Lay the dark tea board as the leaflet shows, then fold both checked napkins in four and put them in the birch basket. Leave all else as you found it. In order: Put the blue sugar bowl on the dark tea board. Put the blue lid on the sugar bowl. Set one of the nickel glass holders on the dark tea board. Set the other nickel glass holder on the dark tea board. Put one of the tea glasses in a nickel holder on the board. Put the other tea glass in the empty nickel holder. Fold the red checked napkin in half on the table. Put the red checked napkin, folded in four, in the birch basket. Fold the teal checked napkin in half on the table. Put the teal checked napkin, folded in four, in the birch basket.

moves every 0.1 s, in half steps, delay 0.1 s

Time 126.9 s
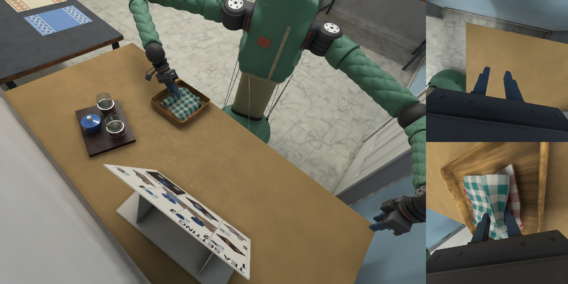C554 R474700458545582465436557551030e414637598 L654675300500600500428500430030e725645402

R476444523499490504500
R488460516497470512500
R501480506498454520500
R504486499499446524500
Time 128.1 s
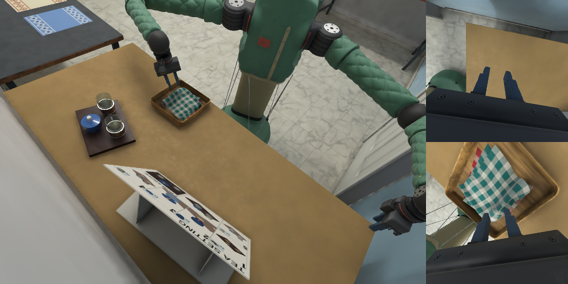C554 R473686461526597495408523469030e410640580 L654675301500600500428500430030e725645402

R508484494497446524500
R508484494497448524500
R508486494497452522500
R505490495498466516500
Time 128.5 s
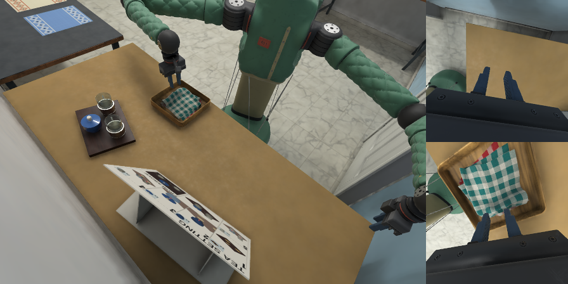C554 R474683459508600500425506434030e409641569 L654675301500600500428500430030e726645403

R502492498500480510500
R502496500499490504500
hold
hold
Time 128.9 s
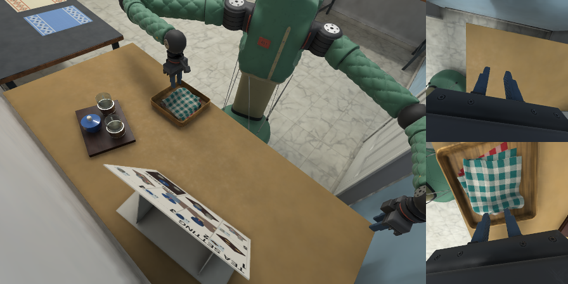C554 R475682458500600500439500421030e408642564 L654675300500600500428500430030e726645403

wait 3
R500498502
hold
hold
R502512500500500500540
R504530499500500500540
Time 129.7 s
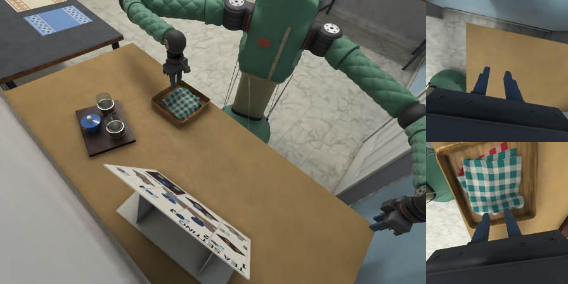C554 R475682458500600500438500421030e408642565 L654675300500600500428500430030e726645403

R504552499500500500540
R504570499500500500536
R496570507
R487556513
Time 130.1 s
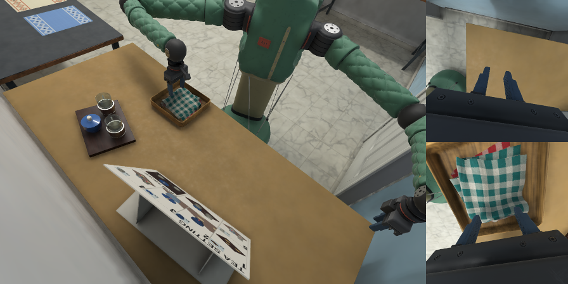C554 R475693457500600500438500421074e408645564 L654675300500600500428500430030e726645403

R480544518
R482538518e500498518
R487528513
R492516506
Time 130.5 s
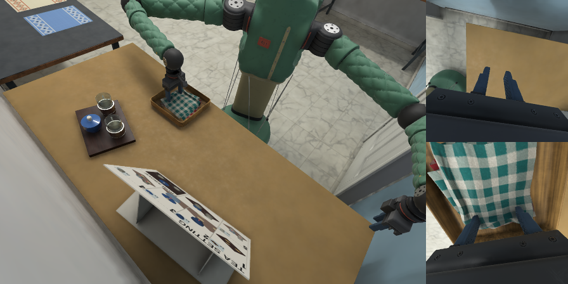C554 R471705461500600500438500421074e409645571 L654675301500600500428500430030e726645403

R497508503
hold
hold
hold
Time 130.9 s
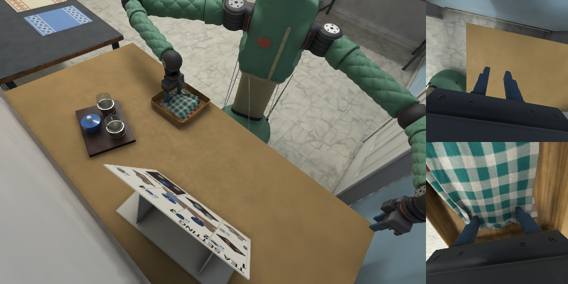C554 R471706461500600500438500421074e409645571 L654675300500600500428500430030e725645402

R500484502
R500462502
R502428502
R505402505
